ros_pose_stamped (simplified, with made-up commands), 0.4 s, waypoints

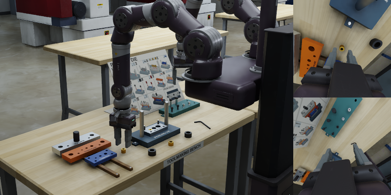R 452 -202 184, 0 0 -100, -67 -74 0, 70. L 381 255 44, 0 0 -100, -97 -26 0, 35. Base. Camera -681 1221 736, 66 -68 -33, -72 -69 0
right_pose: {position: {x: 0.4517, y: -0.2021, z: 0.1843}, orientation: {x: -0.934, y: 0.359, z: -0.001, w: 0.001}}
right_gripper: {position: 0.0699}
left_pose: {position: {x: 0.3809, y: 0.2555, z: 0.0443}, orientation: {x: 0.792, y: -0.610, z: -0.001, w: 0.001}}
left_gripper: {position: 0.0350}
base: {forward: 0.0000, left: 0.0000, turn_left: 0.000}

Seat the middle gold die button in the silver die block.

right_pose: {position: {x: 0.4516, y: -0.2022, z: 0.1842}, orientation: {x: -0.934, y: 0.359, z: 0.000, w: 0.001}}
left_pose: {position: {x: 0.3821, y: 0.2511, z: 0.0172}, orientation: {x: 0.792, y: -0.611, z: 0.000, w: 0.000}}
base: {forward: 0.0000, left: 0.0001, turn_left: 0.000}
